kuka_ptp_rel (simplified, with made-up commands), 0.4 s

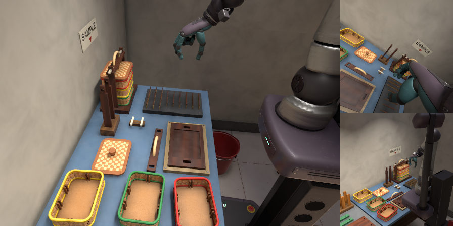R joints 79 9 36 117 37 34 -73, 402 -223 365, -1 0 -100, 100 1 -1, 48, tips 15 14 125, 24 75 126, 6 78 125, -10 40 66, -22 39 60. Torso joints 814. Base. Camera 398 548 717, 6 -77 -63, -99 -13 6

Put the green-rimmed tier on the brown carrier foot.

PTP_REL {A1 -13.91, A2 3.80, A3 1.09, A4 5.75, A5 -2.63, A6 -15.24, A7 10.74}
GRIP(21.2)
SET_thumb({thumb_x -0.1, thumb_y 10.8, thumb_z 0.1})
SET_index({index_x 0.0, index_y -5.8, index_z 0.0})
SET_middle({middle_x 0.0, middle_y -9.3, middle_z 0.1})
